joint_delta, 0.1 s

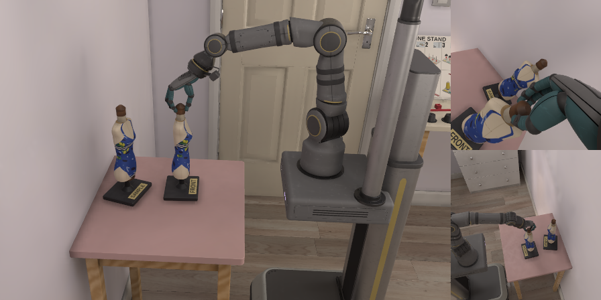R joints 59 -1 55 104 12 41 -17, 503 11 1038, 0 0 -100, 99 13 0, 19, tips 13 23 104, 21 53 105, 5 55 105. Torso joints 484. Base. Camera 343 1286 1627, 1 -87 -50, -100 -3 3

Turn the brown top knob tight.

R503491576505218522980485t502529488i497486495m500484494 B500500500
